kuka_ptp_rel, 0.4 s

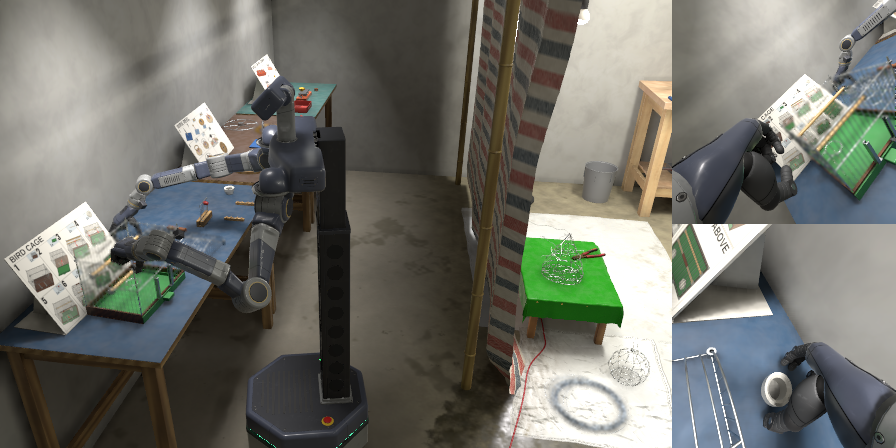R joints 34 72 -83 42 79 -48 -12, 691 -280 36, -6 -3 -100, 95 30 -7, 75, tips 15 2 124, 24 92 125, 6 92 125, -10 40 67, -21 39 60. L joints 70 58 -46 90 91 -79 -39, 521 319 259, 31 -28 -91, -67 61 -42, 9, tips 18 -30 106, 18 -65 107, 6 -43 74, -10 -41 66, -22 -39 59. Torso joints 588. Base. Camera 32 1897 1185, -7 -89 -46, -100 9 -1

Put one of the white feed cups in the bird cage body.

R: GRIP(42.0)
R: SET_thumb({thumb_x 0.1, thumb_y 15.4, thumb_z 0.1})
R: SET_index({index_x 0.0, index_y -17.5, index_z 0.1})
R: SET_middle({middle_x 0.0, middle_y -17.3, middle_z 0.1})
L: GRIP(9.5)
